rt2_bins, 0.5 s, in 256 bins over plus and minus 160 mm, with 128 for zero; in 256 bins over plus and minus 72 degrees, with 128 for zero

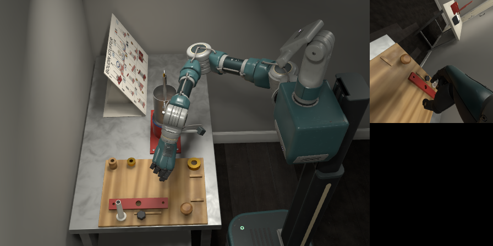R 504 -12 168, 30 -17 -94, 13 98 -13, 31, tips 15 15 124, 15 78 125, 6 43 74, -10 40 66, -21 39 60. Base. Camera 518 886 1428, -7 -66 -75, -99 11 0

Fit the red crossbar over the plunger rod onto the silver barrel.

0 125 162 63 119 117 140 174 128 128 128 128 128 128 128 128 128 128 128 128 128 128 128 128 128 128
